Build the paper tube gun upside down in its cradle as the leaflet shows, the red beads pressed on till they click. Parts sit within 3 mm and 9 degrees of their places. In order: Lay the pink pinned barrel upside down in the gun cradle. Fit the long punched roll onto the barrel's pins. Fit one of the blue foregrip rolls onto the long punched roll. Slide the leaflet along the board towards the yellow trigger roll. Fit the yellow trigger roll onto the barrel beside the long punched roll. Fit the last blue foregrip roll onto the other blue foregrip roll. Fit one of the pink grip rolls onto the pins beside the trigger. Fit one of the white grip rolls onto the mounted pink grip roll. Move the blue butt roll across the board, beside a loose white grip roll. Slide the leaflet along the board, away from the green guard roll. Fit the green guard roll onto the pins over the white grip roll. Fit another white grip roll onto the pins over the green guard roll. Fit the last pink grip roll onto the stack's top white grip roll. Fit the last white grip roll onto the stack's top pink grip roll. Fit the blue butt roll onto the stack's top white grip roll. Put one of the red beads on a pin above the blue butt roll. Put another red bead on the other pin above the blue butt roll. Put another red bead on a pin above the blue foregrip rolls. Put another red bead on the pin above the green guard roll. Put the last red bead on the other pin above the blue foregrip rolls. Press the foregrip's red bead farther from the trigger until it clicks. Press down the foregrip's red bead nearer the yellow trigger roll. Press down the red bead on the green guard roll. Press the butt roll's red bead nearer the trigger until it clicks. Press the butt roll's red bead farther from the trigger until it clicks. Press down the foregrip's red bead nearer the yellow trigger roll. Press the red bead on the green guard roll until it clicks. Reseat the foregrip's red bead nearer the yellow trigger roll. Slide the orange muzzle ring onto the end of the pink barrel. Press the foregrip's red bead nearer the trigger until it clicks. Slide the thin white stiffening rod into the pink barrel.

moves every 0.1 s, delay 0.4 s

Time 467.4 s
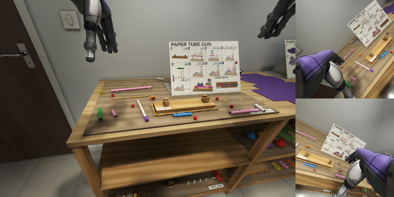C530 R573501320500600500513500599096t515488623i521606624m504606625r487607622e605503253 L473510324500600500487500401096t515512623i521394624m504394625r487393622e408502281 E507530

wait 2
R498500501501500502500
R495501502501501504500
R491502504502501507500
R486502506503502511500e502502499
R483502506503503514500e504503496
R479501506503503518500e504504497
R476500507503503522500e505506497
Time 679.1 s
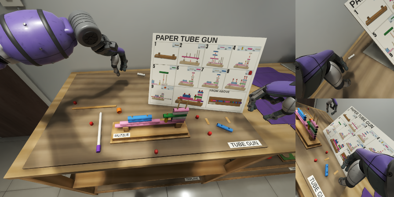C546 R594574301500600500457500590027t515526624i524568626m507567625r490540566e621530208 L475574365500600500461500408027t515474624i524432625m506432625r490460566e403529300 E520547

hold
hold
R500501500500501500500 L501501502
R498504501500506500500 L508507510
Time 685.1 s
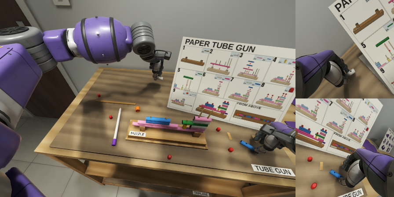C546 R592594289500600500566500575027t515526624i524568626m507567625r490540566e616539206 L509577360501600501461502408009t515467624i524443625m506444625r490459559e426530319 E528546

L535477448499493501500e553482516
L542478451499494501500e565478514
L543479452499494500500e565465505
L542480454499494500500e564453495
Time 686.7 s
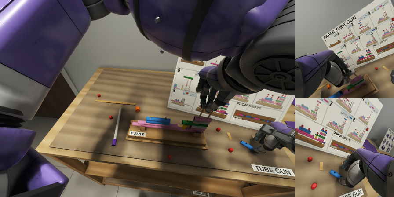C546 R592594289500600500566500575027t515526624i524568626m507567625r490540566e616539206 L539557300501600500488500401009t515467624i524443625m506444625r490457555e473499315 E528546

R500505499 L501502502499505502500
R500506499 L501502502499505502500
R500506500 L500502501500503501500
R500505500 L500503500
R500505500 L500504500
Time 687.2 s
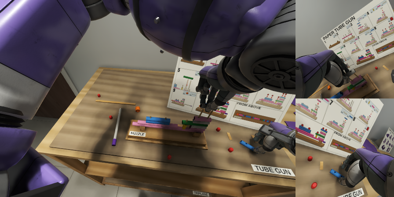C546 R592595289500600500566500575027t515526624i524568626m507567625r490540566e616539206 L539557301499600500486500401009t515467624i524443625m506444625r490457555e473499315 E528546

R500505500 L500504500
R500506500 L500503500
R500506500 L500503500
R500506500 L500503500
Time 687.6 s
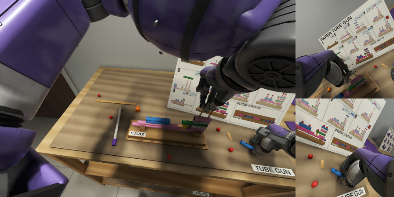C546 R592598289500600499566500575027t515526624i524568626m507567625r490540566e616540207 L540559301497600500481499402009t515467624i524443625m506444625r490457555e472499316 E528546

R500505500 L500504500
L500504500
L500505500
L500506500
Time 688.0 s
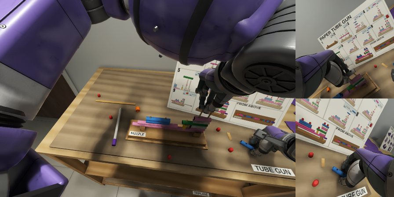C546 R592600289500600499566500575027t515526624i524568626m507567625r490540566e616541207 L540560301497600500481499402009t515467624i524443625m506444625r490457555e473500316 E528546

L500506500
L500505500t500488497
L500505500
L500506500
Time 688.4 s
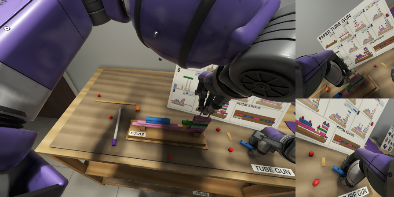C546 R592601289500600500566500575027t515526624i524568625m507567625r490540566e616542207 L540562301497600500481499402009t515467624i524443625m506444625r490457555e473501316 E528546

L500506500
L500506500
L500506500
L500506500
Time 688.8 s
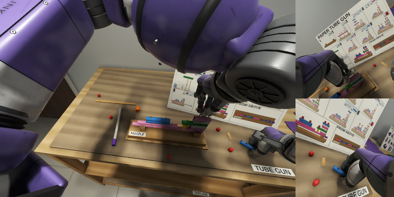C546 R592601289500600500566500575027t515526624i524568625m507567625r490540566e616542207 L540564301497600500481499402009t515467624i524443625m506444625r490457555e474503317 E528546

L500506500
Ri499500500 L500506500
L500505500
hold
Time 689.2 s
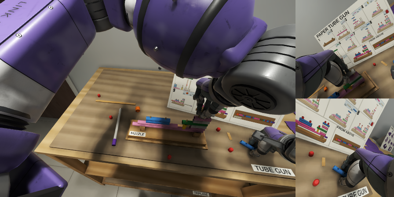C546 R592601289500600500566500575027t515526624i524568625m507567625r490540566e616542207 L540566301497600500481499402009t515467624i524443625m506444625r490457555e474504317 E528546

hold
hold
Rt500505500i501495500m500495500 Lt500494498i499503499m500503499
Lt500499500i500501500m500501500
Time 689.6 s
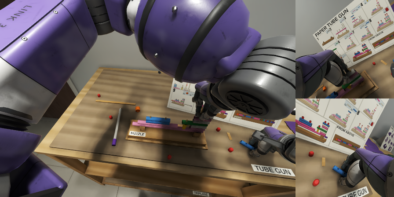C546 R592601289500600500566500575027t515526624i523568625m507567625r490540566e616542207 L540569301497600500481499402009t514467624i524443625m506444625r490457555e475505318 E528546

Rt500505500i500494500m500495500 Lt500501500i500499500m500499500
Rt500504500i500494500m500495500 Lt500501500i500498500m500498500
Rt500504500i500494500m500495500 Lt500502500i500497500m500498500
Rt500504500i500494500m500495500 Lt500502500i500497500m500497500
Rt500501500i500498500m500499500 Lt500507500i500492500m500491500r500501504
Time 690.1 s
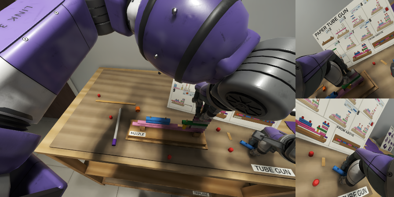C546 R592601289500600500566500575018t515530624i524564626m507563625r490540566e616542207 L540569301497600500481499402011t514468625i524442626m506443626r490457555e475505318 E528546

Rt500506498i499497498m499498498r500500499 Lt501504500r500502506
Rt501511496i499495497m499496497r500500497 Lr501503507
Rt501514495i499494497m499494497 Lr500501506
Rt501512496i499494498m500495498r500500497 Lr500500504
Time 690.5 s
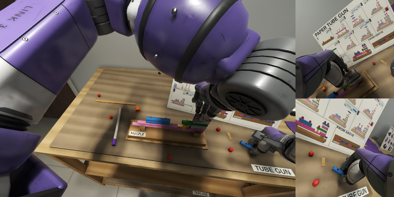C546 R592601289500600500566500575011t515532625i524558626m507558626r490540566e616542207 L540569301497600500481499402017t514471625i524439625m506440626r490457556e475505318 E528546

Rr500500497
Rm500494498r500500497 Lr500500501
Rr500500497
hold
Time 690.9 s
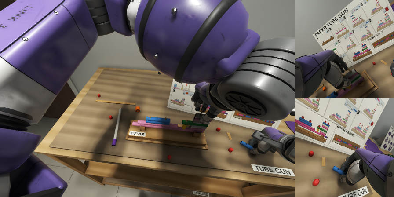C546 R592601289500600499566500575009t515535624i524558625m506558625r490540563e616542207 L540569301497600500481499402027t515474625i524432625m506432626r490460564e475505318 E528546

Rr500501497
hold
hold
Rr500501499 L499494499500502500500e496493499
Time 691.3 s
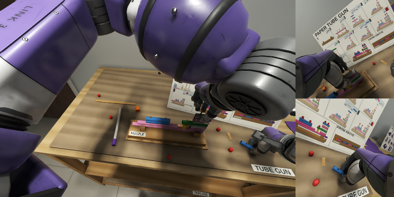C546 R592601289500600499566500575009t515535624i524558625m506558625r490540559e616542207 L540569301497600500481499402027t515474625i524432625m506432626r490460566e475505318 E528546

L497482498500506500500
L495472496500513500500
Rr500501499 L492470494500519500500
L490470492500525500500
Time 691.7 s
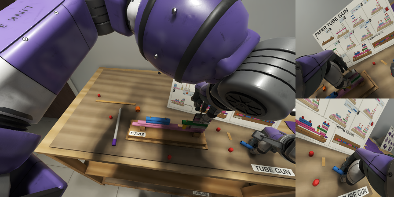C546 R592601289500600499566500575009t515535624i524558625m506558625r490541557e616542207 L540569301497600500481499402027t515474625i524432625m506432626r490460566e475505318 E528546

L489471491500528500500
L489473490499529499500e461495501
L489475490499530499500
R498494501500499500500 L489479490499529500500
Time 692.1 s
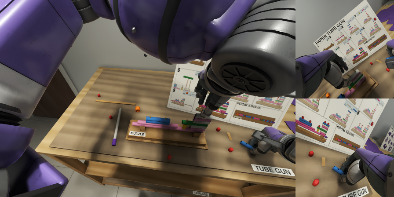C546 R592601289500600500566500575009t515534624i524558625m506558625r490542556e616542207 L537558299498600501461500408027t515474625i524432625m506432626r490460566e468500317 E528546

R496482501500498500500 L489484491500529500500
R490469503500496500500 L489489491500530500500
R481461505500493500500e501483510 L488495490499530500500
R473456507500491500500 L488502490499529500500
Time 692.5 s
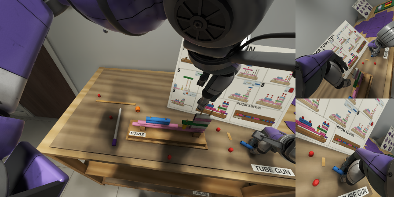C546 R592601289500600499566500575009t515534624i524558625m506558625r490543555e616542207 L533547295499600501427500432027t515474625i524432625m506432626r490460566e452498318 E528546

R469453508500489500500 L489508491499529500500
R466452508500488500500 L489514491499529500500
R465453509499487500500 L489519491500529500500e484521501
R462456510499486500500 L489524491500529500500
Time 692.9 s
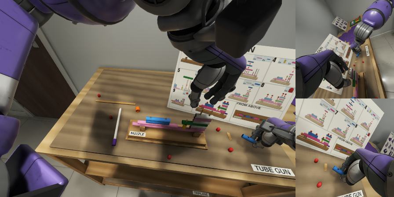C546 R586588290500600500561500580009t515534624i524558625m506558625r490543555e616538208 L528543291499600501405500468027t515474625i524432625m506432626r490460566e440504319 E528546

R458459511500485501500e491478532 L489529490499530500500
R456466511500485501500e489478532 L489536490499530500500
R456472511500484500500 L489543491500529500500
R458479510500485500500 L490550492500526500500
